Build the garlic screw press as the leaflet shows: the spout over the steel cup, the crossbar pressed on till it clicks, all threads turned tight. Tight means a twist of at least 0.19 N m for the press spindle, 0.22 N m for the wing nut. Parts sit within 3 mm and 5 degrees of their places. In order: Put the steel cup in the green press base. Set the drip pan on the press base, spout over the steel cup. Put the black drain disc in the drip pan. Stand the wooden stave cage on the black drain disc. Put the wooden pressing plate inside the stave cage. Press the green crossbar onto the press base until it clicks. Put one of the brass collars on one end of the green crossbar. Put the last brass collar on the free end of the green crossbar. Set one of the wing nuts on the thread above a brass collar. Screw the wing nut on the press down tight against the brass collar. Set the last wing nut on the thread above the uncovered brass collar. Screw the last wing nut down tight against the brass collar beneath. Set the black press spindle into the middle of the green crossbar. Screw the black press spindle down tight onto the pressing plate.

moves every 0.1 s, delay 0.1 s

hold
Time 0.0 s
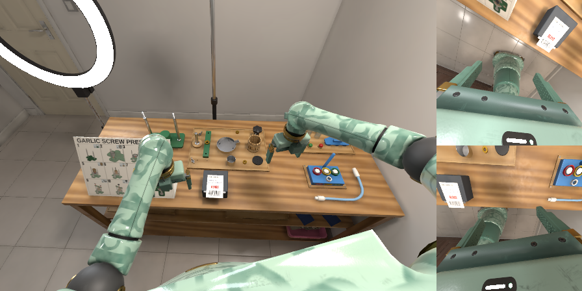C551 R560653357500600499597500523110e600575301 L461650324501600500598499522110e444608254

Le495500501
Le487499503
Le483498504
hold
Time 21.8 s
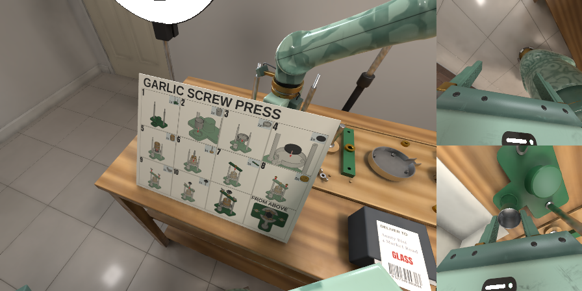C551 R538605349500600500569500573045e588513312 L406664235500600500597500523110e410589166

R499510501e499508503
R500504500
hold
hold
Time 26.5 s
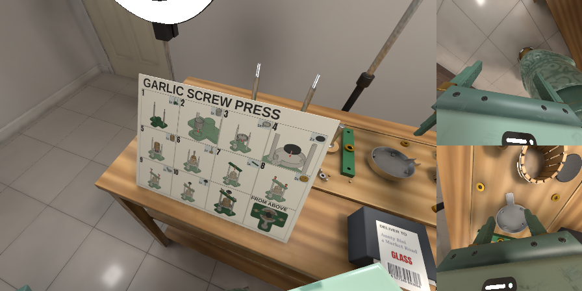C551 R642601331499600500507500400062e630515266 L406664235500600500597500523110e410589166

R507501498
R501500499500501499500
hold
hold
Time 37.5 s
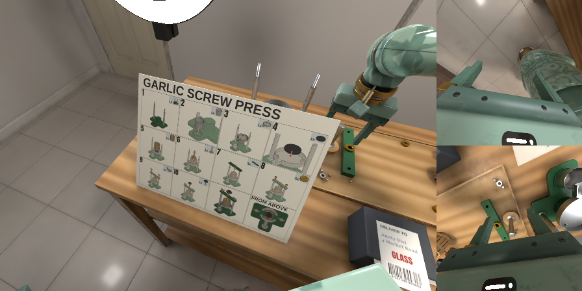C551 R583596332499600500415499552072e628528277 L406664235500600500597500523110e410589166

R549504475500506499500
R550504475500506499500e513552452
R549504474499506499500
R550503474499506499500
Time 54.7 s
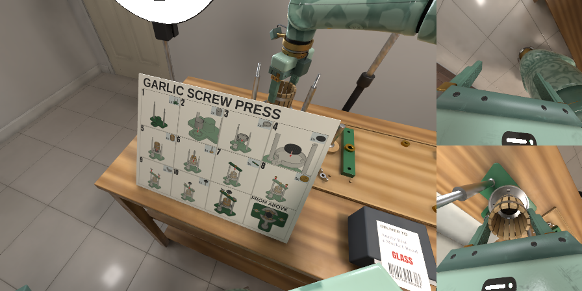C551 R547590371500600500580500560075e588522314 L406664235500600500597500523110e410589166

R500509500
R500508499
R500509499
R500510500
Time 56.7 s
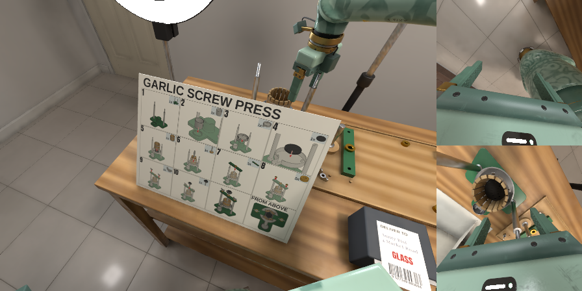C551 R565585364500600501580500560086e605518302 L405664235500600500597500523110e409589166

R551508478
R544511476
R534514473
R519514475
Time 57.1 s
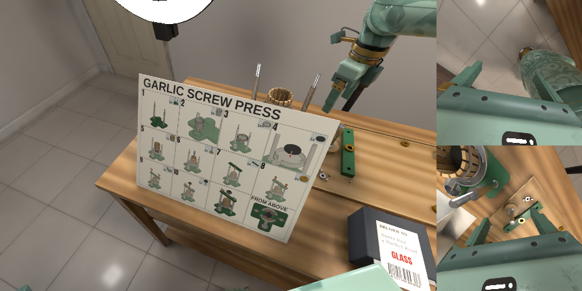C551 R585589355499600501580500560086e619523290 L405664235500600500597500523110e409589166

R506511478
R500507484
R499503493
hold
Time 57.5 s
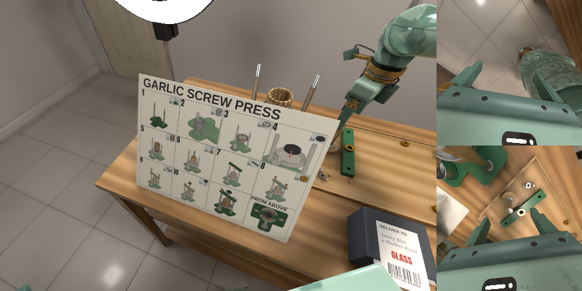C551 R588593347500600501580500560086e624526285 L406664235500600500597500523110e410589166

hold
hold
R500505502499500500460
R501513504499500500460
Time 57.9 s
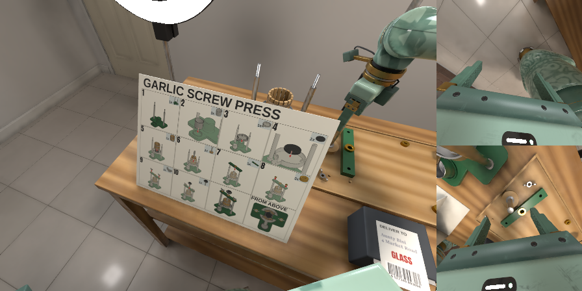C551 R588593347500600500580500560086e623526286 L406664235500600500597500523110e410589166

R500521504500500500460
R500524502501500500489
R500521501
R500516500e498500504
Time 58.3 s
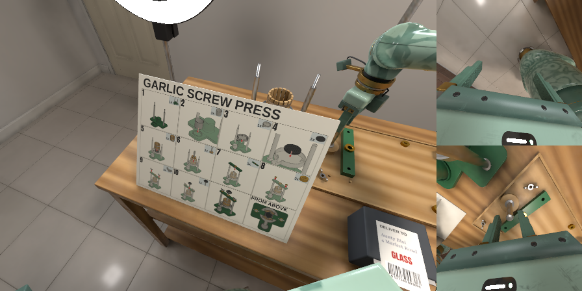C551 R588603348500600500580500560036e622527288 L405664235500600500597500523110e410589166

R500508500e498498503
R500502500500500500500e500498501
Re501500500
hold
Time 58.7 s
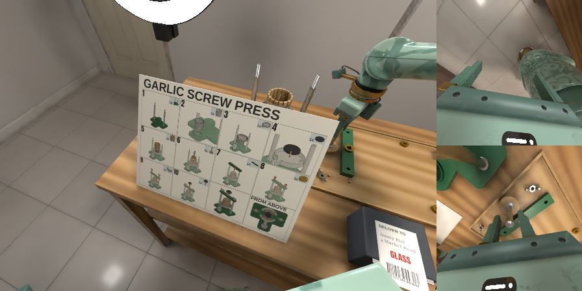C551 R588606348500600500580500561036e621527289 L405665235500600500597500523110e410590166

R500500499500500500464
hold
hold
hold
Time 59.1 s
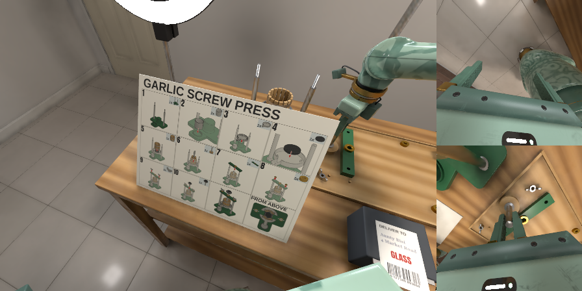C551 R588606348500600500580500561015e621527289 L405664235500600500597500523110e410590166

R500497500
R500485500
R497471500
R487462499
R476460498500499500500
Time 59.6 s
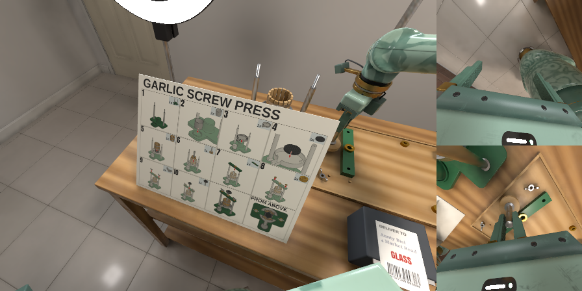C551 R587598348500600500580500560015e621524288 L405664235500600500597500523110e410590166

R466462498
R460464498500499500500
R457464498
R457464501500499500500
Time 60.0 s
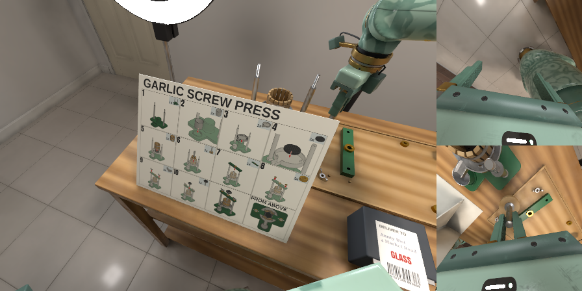C551 R572582348500600500579500562015e614513292 L405664235500600500597500523110e410590166

R458465507e471476517
R460468514500498500500
R466477524
R472485533
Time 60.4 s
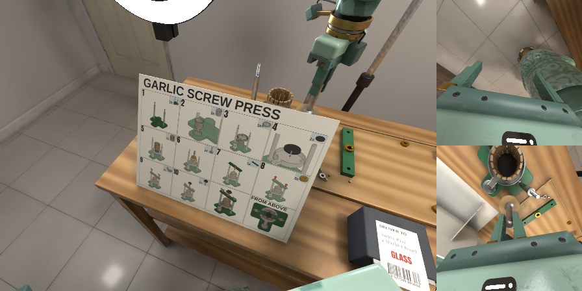C551 R555568352500600500578500563015e601504300 L406664235500600500597500523110e410589166

R481494537501499500500
R487498538e471511522
R494501531501499500500e480516518
R498503523e485513513
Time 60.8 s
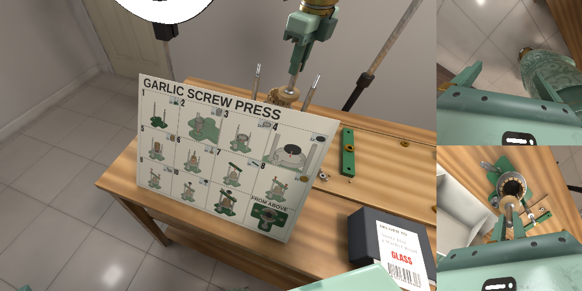C551 R547566367500600500577500564015e588507309 L406664235500600500597500523110e410589166

R500502513e492508507
Re498503502
hold
hold
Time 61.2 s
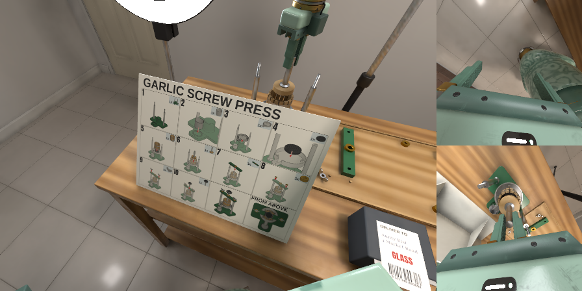C551 R547567371500600500577500564015e586508310 L406664235500600500597500523110e410589166

hold
R500503500500500501500
R500507500
R500508500
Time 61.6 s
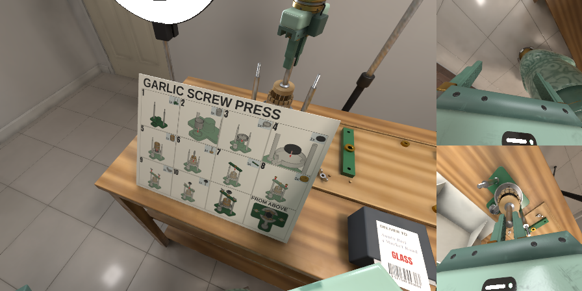C551 R547568372500600500577500564015e586509311 L406664235500600500597500523110e410589166

R500508500
R500513499
R500520499
R500523499
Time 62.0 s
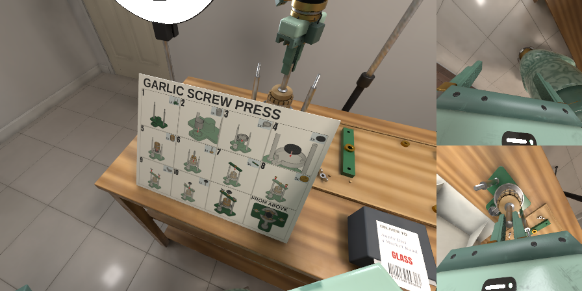C551 R547575372500600500577500564015e586512312 L406664235500600500597500523110e410589166

R500523500
R500523499
R500522499
R500515499
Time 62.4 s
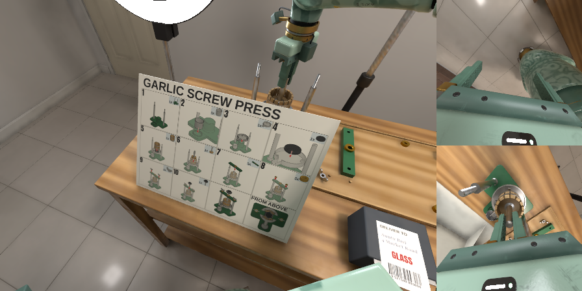C551 R547584371500600500577500564015e587516313 L406664235500600500597500523110e410589166

R500508499
hold
hold
R500499500
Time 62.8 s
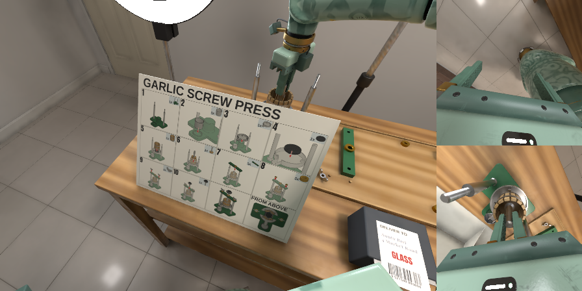C551 R547587371500600500577500564015e587517313 L406664235500600500597500523110e410589166

hold
R500499500500500501533
hold
R500500499500500500500
R500500499
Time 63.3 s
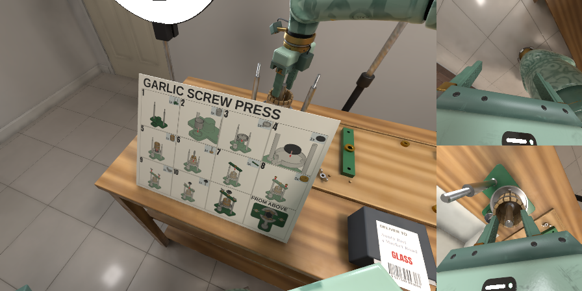C551 R547587372499600500577501564048e587517313 L406664235500600500597500523110e410589166

R500497499
R500485499
R500473496500501500500
R501472488500505500500e508486492
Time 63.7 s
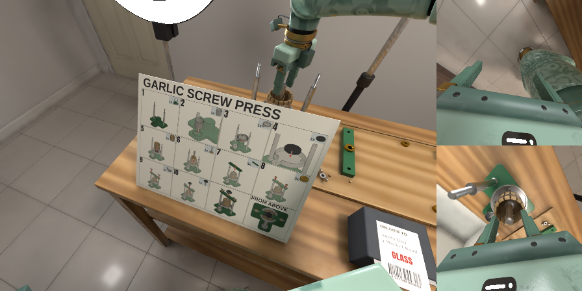C551 R546580370499600500577500563048e587514312 L406664235500600500597500523110e410589166

R504481479500509500500e516489489
R508494469500514500500
R512505462499518500500
R518514461499519500500
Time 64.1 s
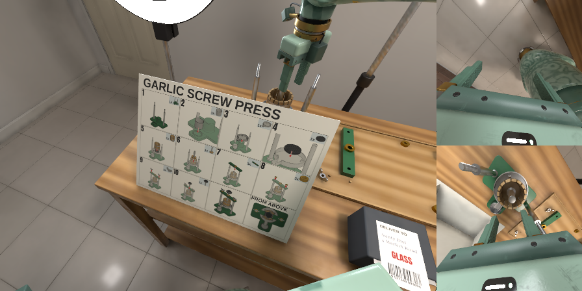C551 R549578359499600501587500548048e596509306 L406664235500600500597500523110e410589166

R525519464499520500500
R532522472499520500500e533511479
R538524479499520500500
R541525487499519500500
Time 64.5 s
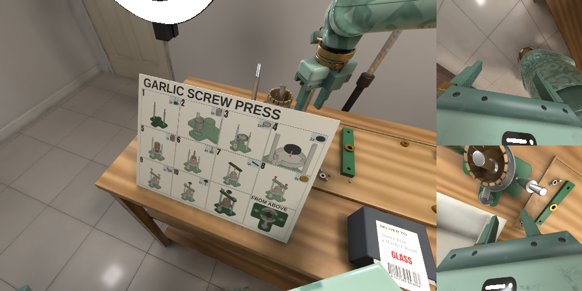C551 R562587347499600500598500521048e610513297 L405664235500600500597500523110e410589166

R543526492500520500500
R544526495500520500500
R545527497500520500500e521521481
R544526498500519500500e518522483
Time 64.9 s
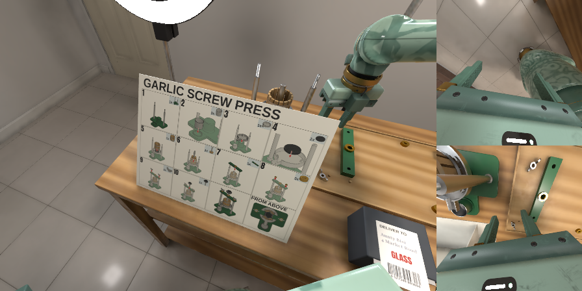C551 R580598345499600500600501492048e620521288 L406664235500600500597500523110e410589166

R542525497500518499500e515520484
R538523498500517499500
R533520498500515499500
R526515499500511500500
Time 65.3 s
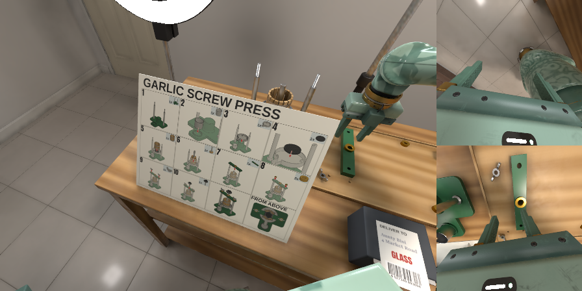C551 R596608343500600500595500468048e625528282 L406664235500600500597500523110e410589166

R519510499500508500500
R510505499
hold
R500500500
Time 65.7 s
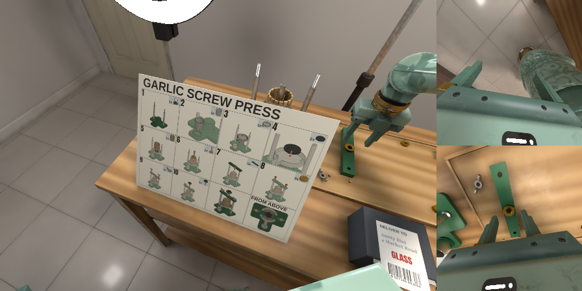C551 R602611343500600500592500461048e627530281 L406664235500600500597500523110e410589166

hold
R500501500
R499509500500501500500
R499518501
R499523501
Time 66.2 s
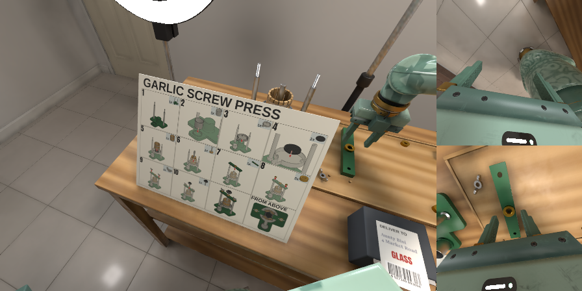C551 R601614343500600500592500460048e625530283 L406664235500600500597500523110e410589166

R500522500
R500517500
R500512500
R500507500
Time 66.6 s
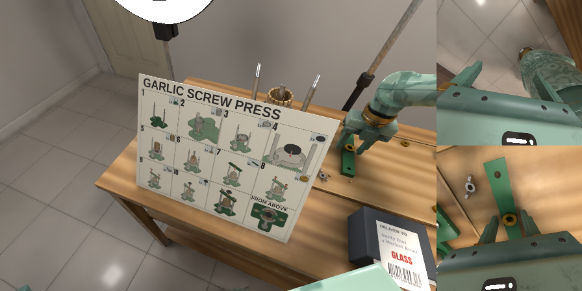C551 R602623343500600500592500460048e623530286 L406664235500600500597500523110e410589166

hold
hold
hold
R500499499500500500460
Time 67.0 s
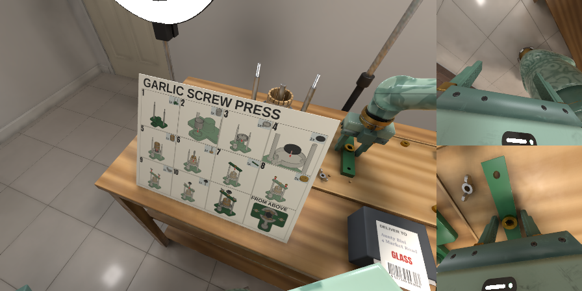C551 R602624343500600500592500460048e623530286 L406664235500600500597500523110e410589166

R500499499500500500460
R500499500500500500469
hold
R499491500
R498476501500499500500
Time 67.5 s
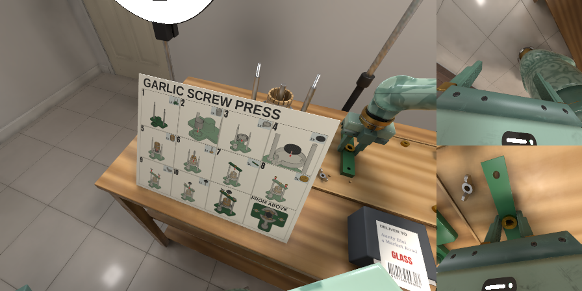C551 R601622343500600500592500461032e623530285 L405664235500600500597500523110e409589165

R494461504500495500500
R487452508501488500500
R481449512501483500500
R477449515500481500500
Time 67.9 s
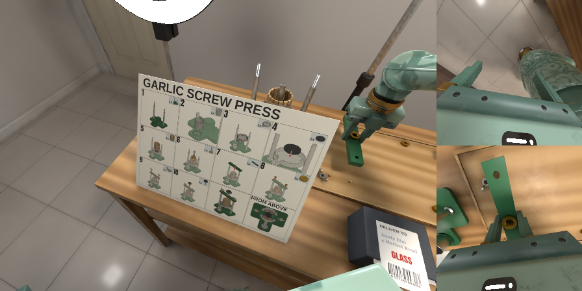C551 R597606346500600500597500474032e624525284 L405664235500600500597500523110e409589166

R476451515500480499500
R477454514500480499500e487482512
R477454514500481500500
R477455514500481500500
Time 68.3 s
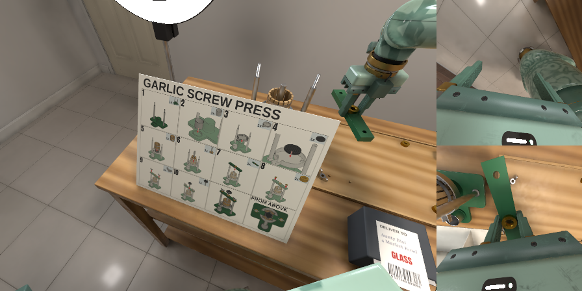C551 R587587353500600499600500503032e618517289 L405664235500600500597500523110e409589166

R477454515501480500500
R477455514501480500500
R477460514500481500500
R477468514500481500500
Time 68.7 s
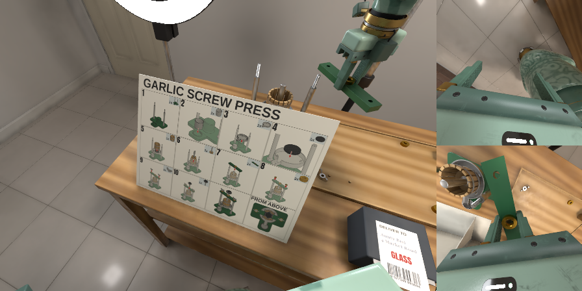C551 R577569359500600500595500532032e609508295 L405664235500600500597500523110e409590166

R478480514500481500500
R478488514501480500500
R477494514501480500500
R477497513500481500500
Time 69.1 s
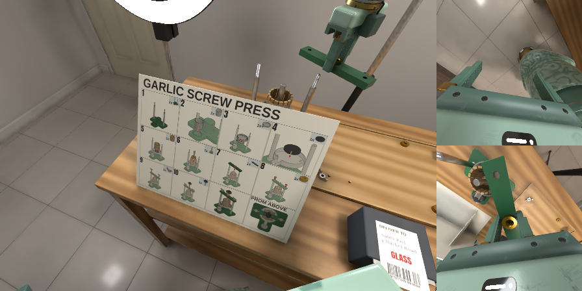C551 R567564366500600500579500561032e601506301 L405664235500600500597500523110e410589166

R477498514500481500500e480506516
R478498514500481500500
R479498513501481500500
R477497513501481500500
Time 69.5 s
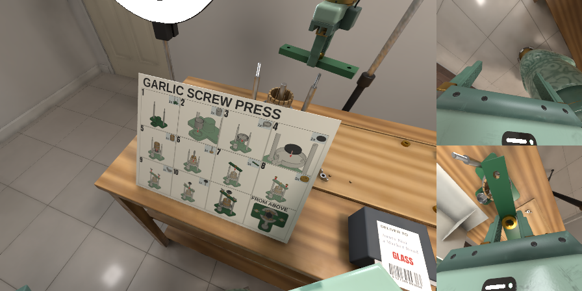C551 R559564371500600500561500579032e592508307 L406664235500600500597500523110e409589165

R479498512500482500500
R481499511500484500500
R485500509501487500500
R489501506501491500500
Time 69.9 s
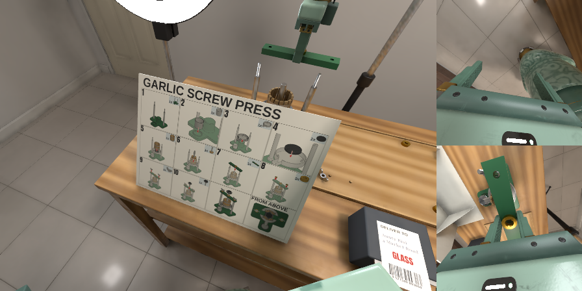C551 R551564376500600500541500591032e584510312 L406664235500600500597500523110e410589165

R494501503500494500500
R497499501
hold
hold
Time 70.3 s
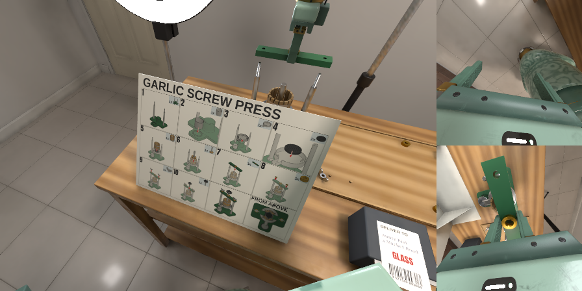C551 R549565377500600500536500593032e581511313 L406664235500600500597500523110e410589165

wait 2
R498499493
R496500487
R495500484500501500500
R495500485
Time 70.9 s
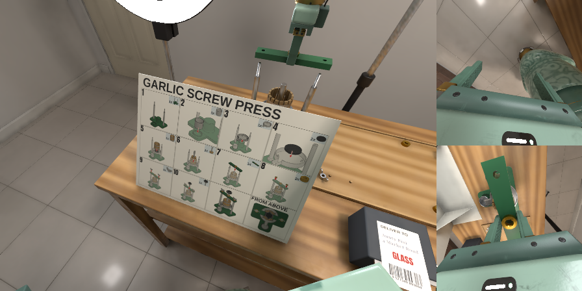C551 R548566374500600500536500593032e584509311 L406664235500600500597500523110e410589165

R496503490
R498505496
R500507499
R500507499
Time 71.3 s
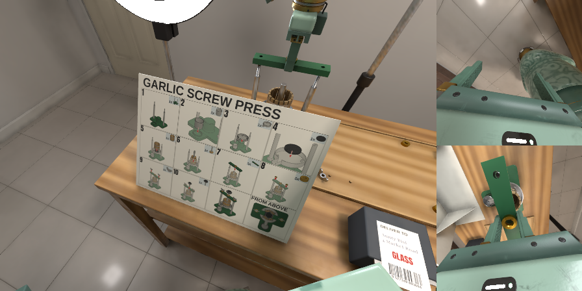C551 R547569371500600500537500593032e586510311 L406664235500600500597500523110e410589165

R500504499
hold
hold
hold
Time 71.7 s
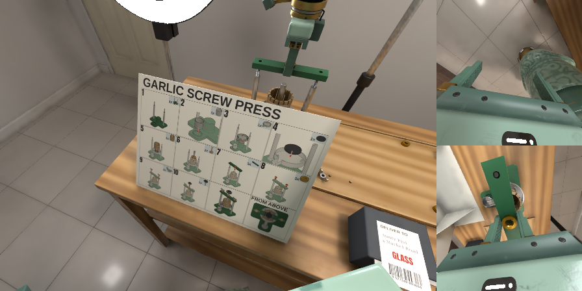C551 R547571371500600500537500593032e586511311 L406664235500600500597500523110e410589165

hold
R500503499
R500510499
R500514499
R500513500e503510502
R500510499
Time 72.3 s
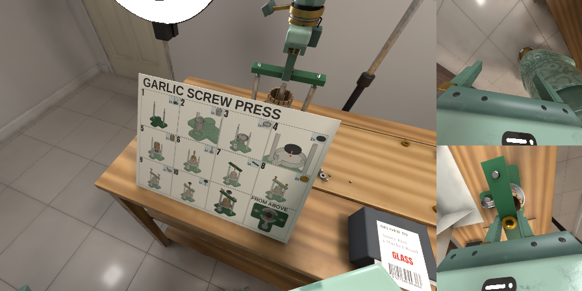C551 R546577371500600500537500593032e587514312 L406664235500600500597500523110e410589165

R501507499
R500505499
R500509499
R500512500
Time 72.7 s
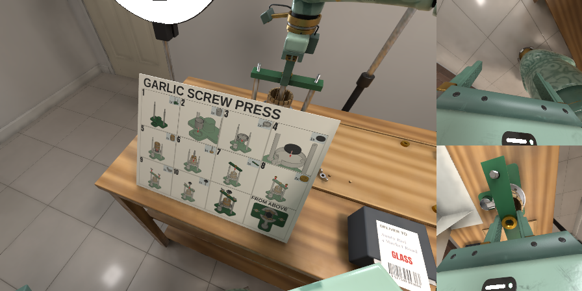C551 R546578372500600500537500593032e587515313 L406664235500600500597500523110e410589166

R501514500
R501515500
R501513500
R501508500
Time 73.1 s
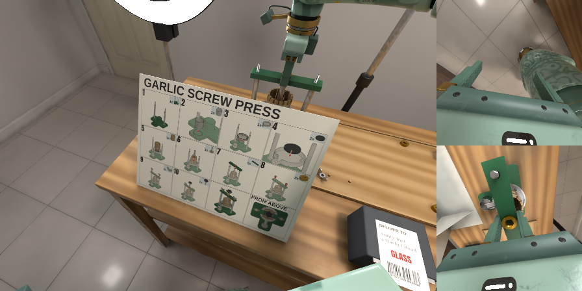C551 R546578372500600500537500593032e587515313 L406664235500600500597500523110e410589166

R501502499
R501501499500500499500
hold
hold
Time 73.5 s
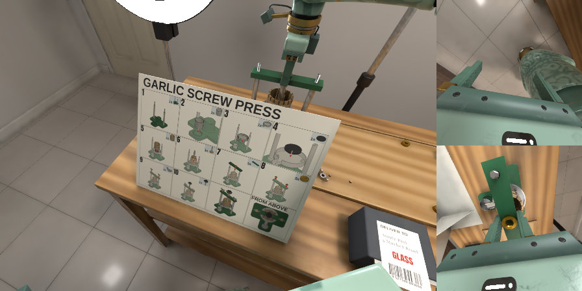C551 R546578371500600500537500593032e587515312 L406664235500600500597500523110e410589166

R501498500
R501496500
hold
hold
R501497500500500499514
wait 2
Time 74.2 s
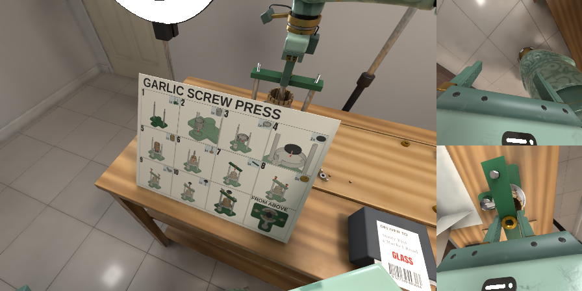C551 R547577372500600500537500593046e587514312 L406664235500600500597500523110e410589166

R500500499
R500493499
R501480498
R506472494
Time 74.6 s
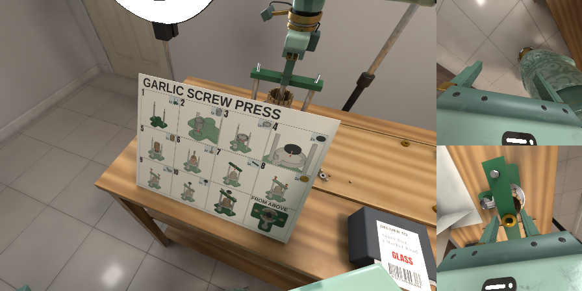C551 R547574371501600500537500593046e587512311 L406664235500600500597500523110e410589165

R513473489
R524479482
R534486473
R541493468e545502471
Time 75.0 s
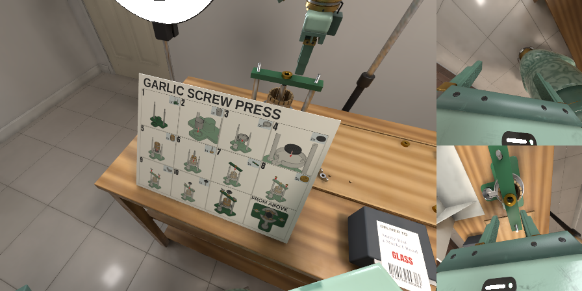C551 R558564362500600500536499593046e597508304 L406664235500600500597500523110e410589166

R543498466e546511470
R542506467
R540515468
R539521469
